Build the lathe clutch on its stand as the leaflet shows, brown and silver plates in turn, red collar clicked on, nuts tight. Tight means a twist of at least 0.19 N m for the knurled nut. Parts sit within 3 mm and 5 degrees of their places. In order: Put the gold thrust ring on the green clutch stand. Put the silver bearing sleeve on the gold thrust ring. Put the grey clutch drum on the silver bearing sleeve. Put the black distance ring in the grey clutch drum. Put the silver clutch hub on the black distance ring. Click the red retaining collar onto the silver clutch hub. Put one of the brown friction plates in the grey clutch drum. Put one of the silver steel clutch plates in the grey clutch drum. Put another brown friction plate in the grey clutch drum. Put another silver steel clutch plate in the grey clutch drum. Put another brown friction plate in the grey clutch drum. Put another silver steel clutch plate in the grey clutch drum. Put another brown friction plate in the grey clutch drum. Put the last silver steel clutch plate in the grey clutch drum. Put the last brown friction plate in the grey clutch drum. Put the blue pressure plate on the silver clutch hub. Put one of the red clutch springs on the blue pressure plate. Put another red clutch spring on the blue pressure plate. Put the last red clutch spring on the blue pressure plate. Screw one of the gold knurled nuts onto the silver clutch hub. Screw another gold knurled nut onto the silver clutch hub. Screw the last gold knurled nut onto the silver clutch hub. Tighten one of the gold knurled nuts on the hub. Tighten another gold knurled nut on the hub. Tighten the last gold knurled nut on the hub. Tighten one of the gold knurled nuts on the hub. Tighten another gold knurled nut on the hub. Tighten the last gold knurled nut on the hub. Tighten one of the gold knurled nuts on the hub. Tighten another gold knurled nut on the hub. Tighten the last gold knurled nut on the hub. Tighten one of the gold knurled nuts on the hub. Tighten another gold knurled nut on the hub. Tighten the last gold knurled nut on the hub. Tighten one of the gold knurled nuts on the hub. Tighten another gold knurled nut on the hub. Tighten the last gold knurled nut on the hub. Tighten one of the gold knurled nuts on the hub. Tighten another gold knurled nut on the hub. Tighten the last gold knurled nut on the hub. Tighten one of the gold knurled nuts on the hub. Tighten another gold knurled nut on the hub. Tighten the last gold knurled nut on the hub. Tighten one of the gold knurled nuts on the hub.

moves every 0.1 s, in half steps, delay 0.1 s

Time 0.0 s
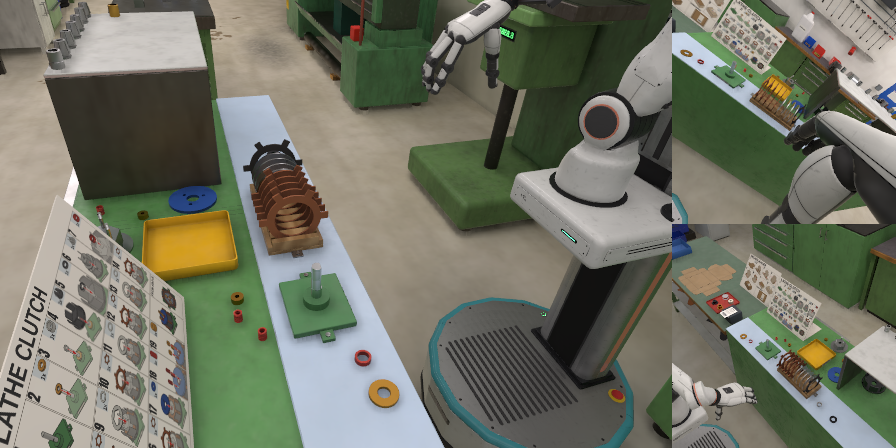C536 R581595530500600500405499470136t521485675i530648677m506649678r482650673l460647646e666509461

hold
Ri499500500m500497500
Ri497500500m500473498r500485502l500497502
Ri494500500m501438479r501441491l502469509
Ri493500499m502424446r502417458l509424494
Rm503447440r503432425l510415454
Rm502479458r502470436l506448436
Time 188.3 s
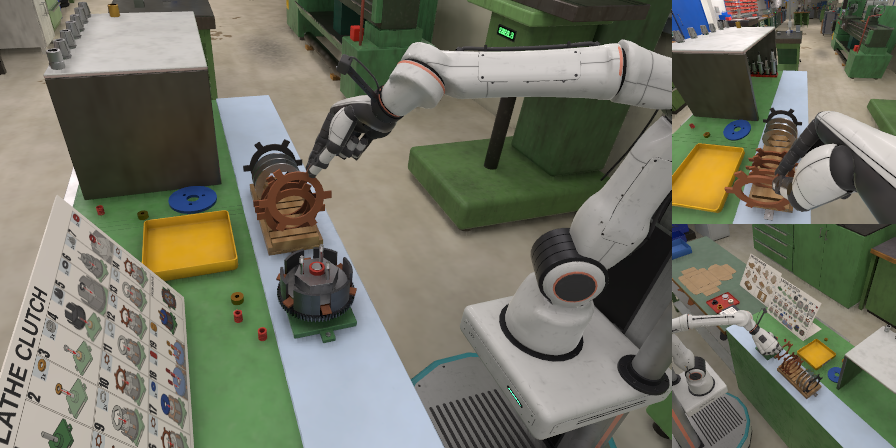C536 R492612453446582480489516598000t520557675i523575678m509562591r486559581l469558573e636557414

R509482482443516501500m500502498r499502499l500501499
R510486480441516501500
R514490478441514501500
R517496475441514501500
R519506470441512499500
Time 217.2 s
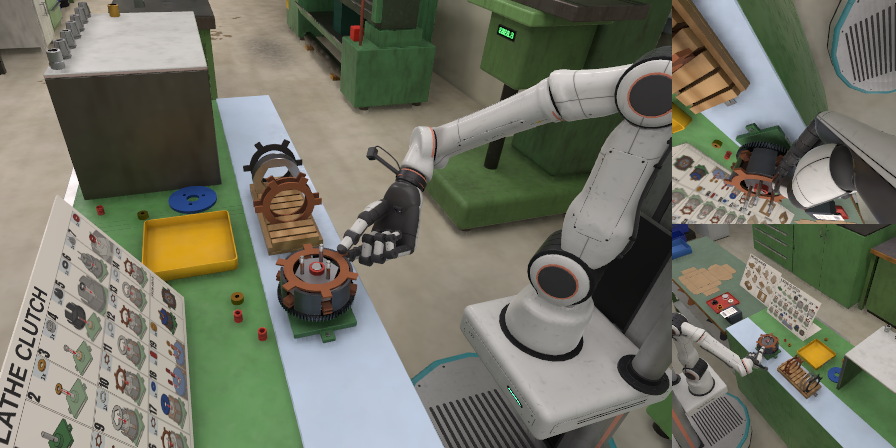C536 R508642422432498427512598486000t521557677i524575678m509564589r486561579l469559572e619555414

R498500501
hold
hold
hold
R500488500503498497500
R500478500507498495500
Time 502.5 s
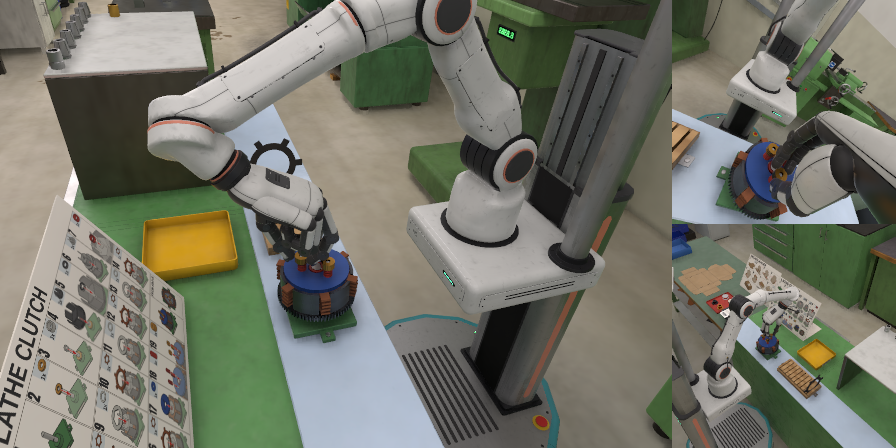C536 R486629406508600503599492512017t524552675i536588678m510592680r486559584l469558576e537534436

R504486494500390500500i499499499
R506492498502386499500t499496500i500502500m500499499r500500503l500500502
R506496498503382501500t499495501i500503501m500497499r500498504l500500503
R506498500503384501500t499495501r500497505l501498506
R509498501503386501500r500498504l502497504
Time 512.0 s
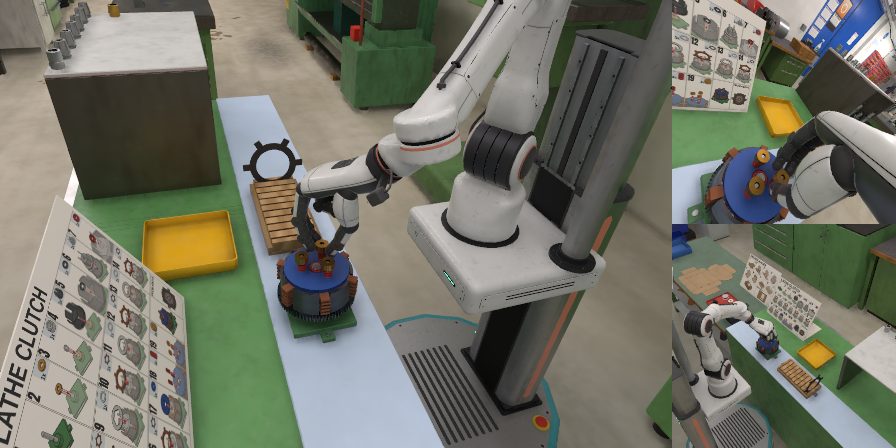C536 R497630414493600502414492550016t522548676i534584677m509588678r486557591l470556583e591517467

R497502499500530500500t500510497m500493497l501501498
R496502495500572500500t500511497i500496499r500501497l500501497
R495502491502596499500t501512496m500493497r500501497l500501497
R494502494501602497500t502513497i499495499m500491497r500501497l500501497
R491502499501610497500t502512496i499495498m500489496r500501497
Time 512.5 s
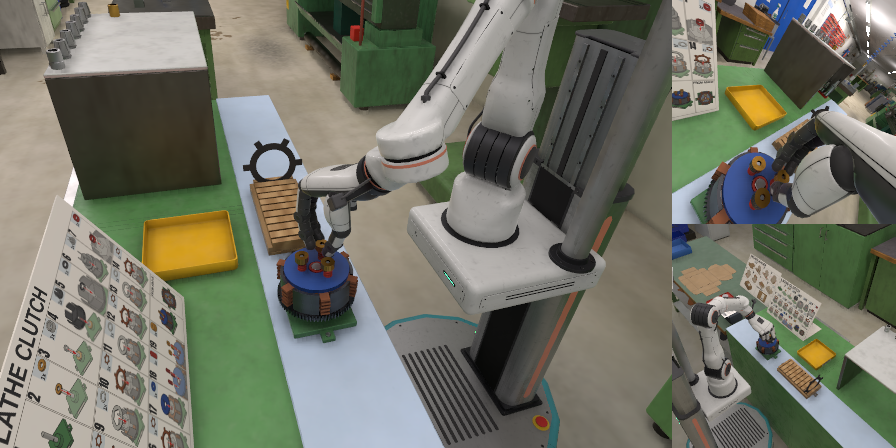C536 R497630413494600505445492583015t520550676i534583677m509589678r486558586l469557578e580517454

R492500501499614498500t502512496i498494498m499488495r499501497l501501498
R492500501499614498500t502513496m499489496
R492500503499616498500t502514496i498493498m499486495r500501497l500501498
R495500504499616498500i499492497l500501498
R498498505497614499500r500502497
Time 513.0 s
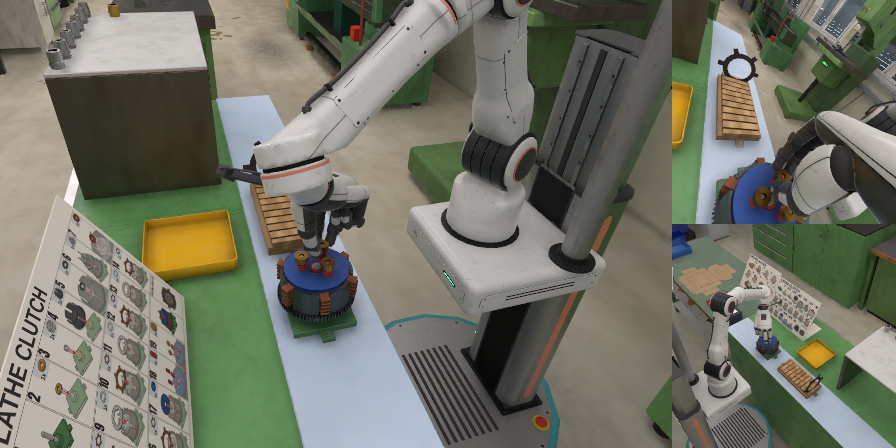C536 R496630414502600508547492588014t521551676i533584678m509589679r486560582l469559575e556525436

R498498505497616499500t501508498i499495499m500492497r500501499
R499498504496614499500t499502500i499499500m500499500r500499501l500499501
R501492502496578501500t499500500i499501500m500501500
R502482495496488501500t498499500i499501500m500502500
R504478488496414501500t499498499i499501499m500502499
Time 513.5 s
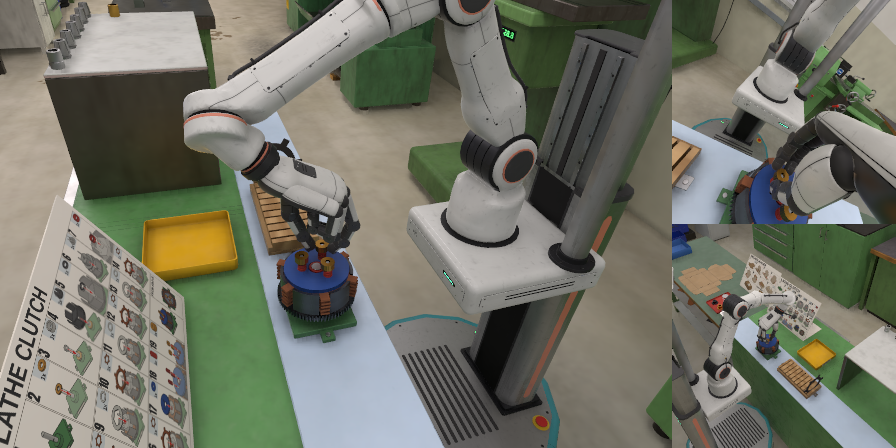C536 R496630415508600503599492510017t522550676i534586678m509591679r486559581l469559574e545528442

R505482490500388500500t499497499i500501499m500503499
R505490496502384499500i500501499m500501500
R504496499502386499500t500496500i500503500m500499500r500499505l501498503
R506498498503384501500t500496501m500498500r500499506l501497504
R506498500503384501500m500498500r500499504l501499503
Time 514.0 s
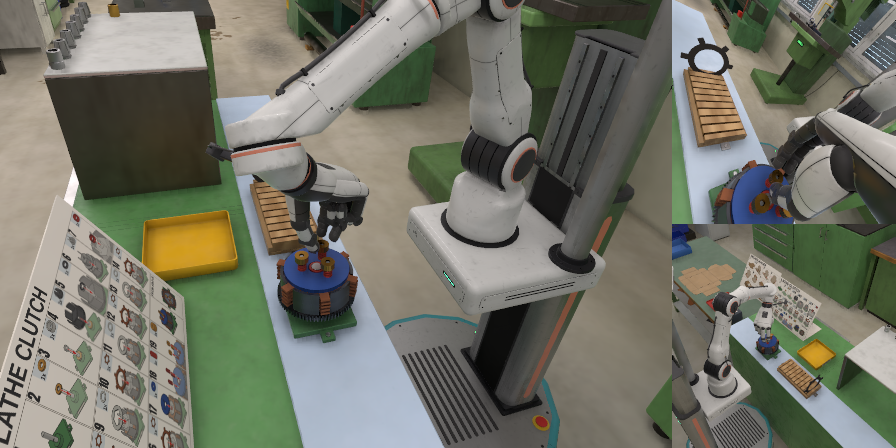C536 R496627413503600506548493587023t521546675i533589677m509593678r486559583l469558575e557524437

R507498502501384502500r500500503l501500502
R508502504501384502500r500500503l501500502
R506506506501388502500t501504500i500497500m500495499r500499507l501499507
R505512507501394502500m500494499
R502516506501410502500t500504500i500496500
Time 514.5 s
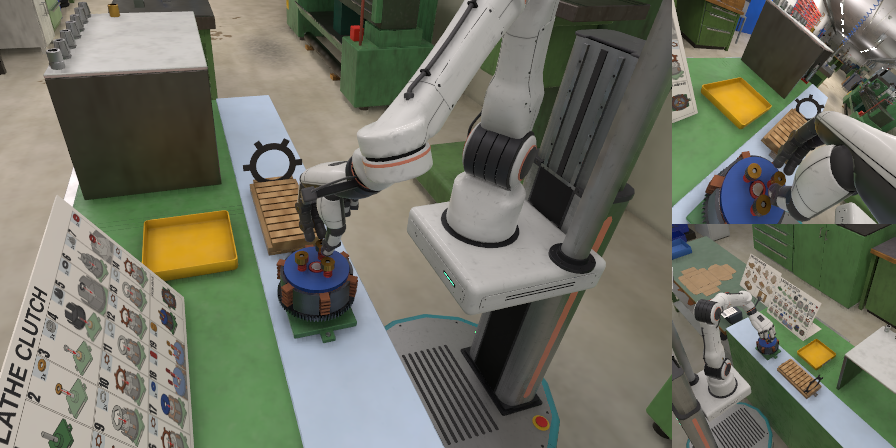C536 R497628413495600505445493583023t521545676i533590678m509590678r486558590l470556581e580517454

R503512501498482501500i500496500m500501500
R503506497498560501500t501510497i500497499m500496498r500500498l500500498
R497504492501598502500t502523492i499491497m500489495r500500496l500500496
R494502496502608499500t503529489i498487495m499483493r500500496l501500496
R493500498501610497500i497486495m499482492r500500496l501501496
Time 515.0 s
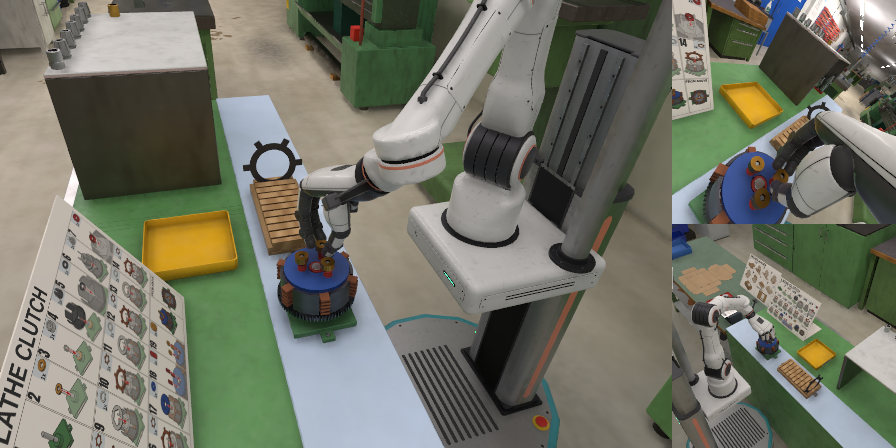C536 R497630414494600505450493586015t522551675i534586677m509588678r486557592l470555583e579517453

R494500500499614498500t503528489i497485495m499480492r500500496l501501496
R494500500499616498500t503527490m499481492r499500496
R494498502499616498500t502526490i497486495r499501496l500501497
R494498502499614498500t501524491m500482492r500501496l500501497
R497498503497616499500t500520493i498488496m500485494
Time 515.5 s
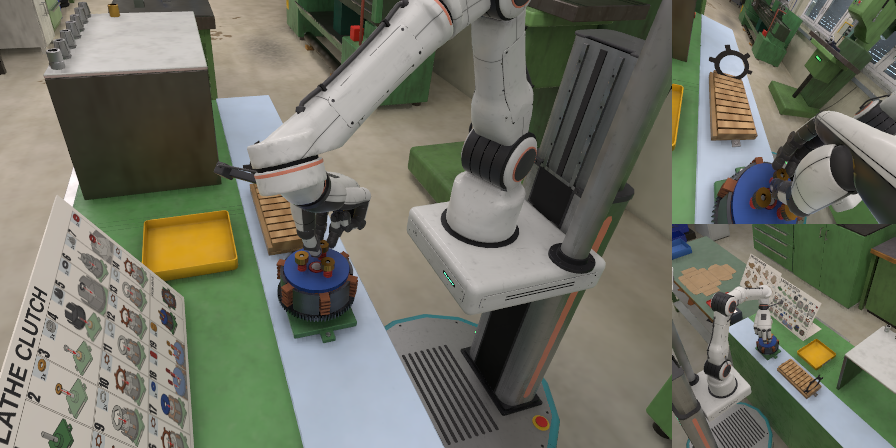C536 R496630414502600508552492585013t523552675i534585678m508587678r486557586l470557577e555525436

R499498503496614499500t500510497i499494498m500492497r500500499l501500500
R499496503496616499500t499500500i500499500m499500500r500499502l500499502
R500486500497552499500t499499500i500501500m499501500
R502476495496456499500t499499500i499501500m500502500
R498474488496402501500t499499499i499501499m500502499
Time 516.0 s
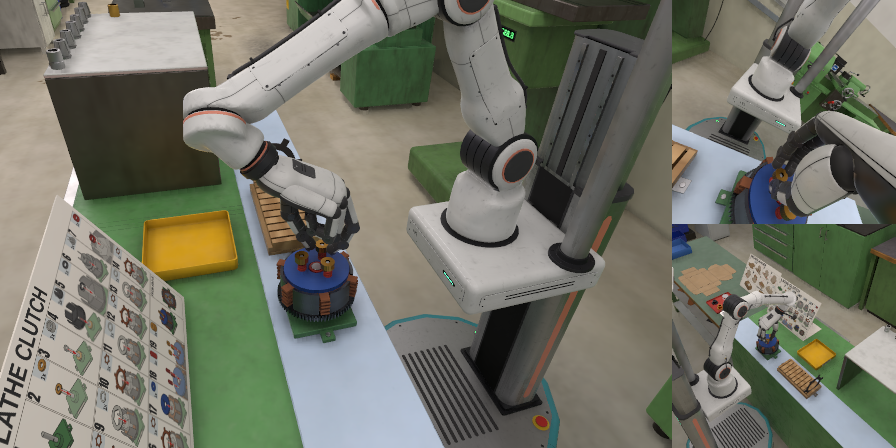C536 R496629414508600503599492510016t524550676i535588678m508589678r486557585l469557577e545528442

R492480484501386502500t500498500i500501500m500502500
R485490480503384501500t499495500i500501500m500501500r500500503l501500502
R481496475503382501500t499495501i500501500m501500500r499501505l501498504
R478500474503384501500t499495501r499501505l501498504
R478498474503384501500t499497501i500501500r499501505l500500502
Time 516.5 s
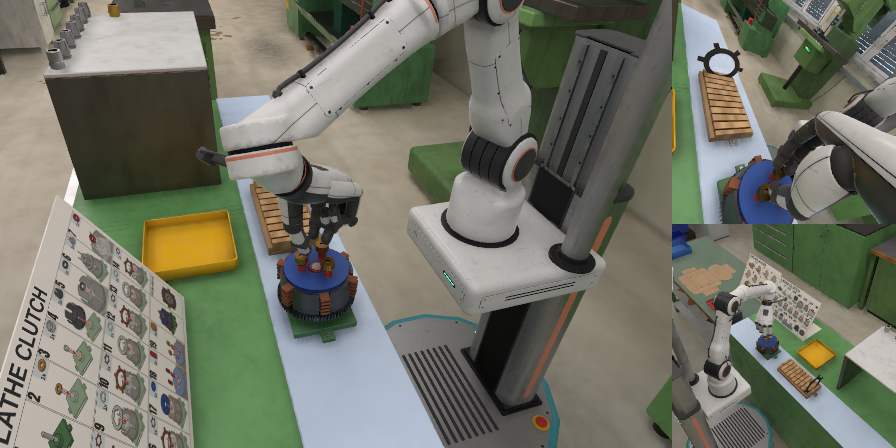C536 R492626409502600506542494590022t523546676i534589678m508590678r486557588l470556579e555526434

R485500480501386502500r500500503l500500502
R492504490501390502500r500500502l500500502
R497508497499392503500t499505500i500496500m500495500r500500501l501500503
R499514503499400503500r500500501
R502518506499412503500t500505500i500496500m500495500
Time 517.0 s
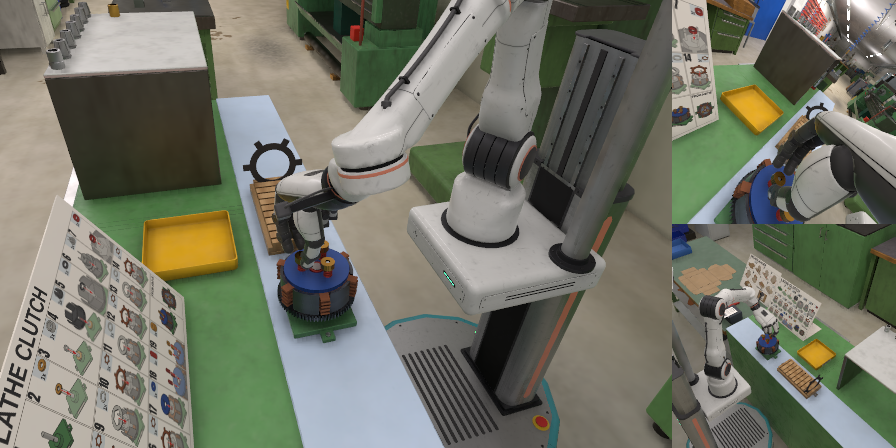C536 R488628405496600505442493581024t522544677i534589678m509589678r486557593l470555584e573518446

R503514503499446503500t500503499i499500500m500501500
Rt500506498i499500499m501500500r500500498l500501498
Rt500508498i500497499m500495498r500500496l500501497
Rm500493498r500500496l500501497
R498500501500506500500t500508498i500497500r500501496l501500497
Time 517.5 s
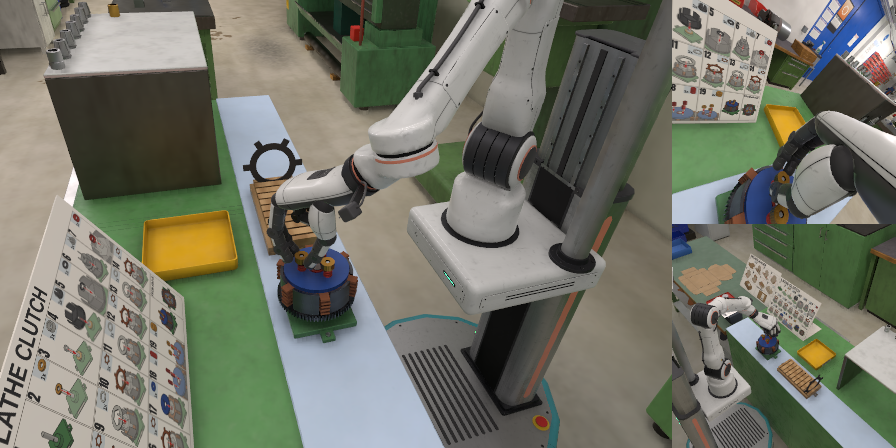C536 R488630405493600503414492550017t522548676i533585677m509588678r486557592l470556583e583517457

R497500499500540500500t500509498m500492498l501500498
R494502496500580500500t500510497i499498499r500501498l501500498
R492504496500602500500t501511497m499491497r500501498l500501498
R491502499502610499500t502511497i500498500m499489496r500501498
R492502503501614497500t502511497i500498500m499487495r500501498l500501498
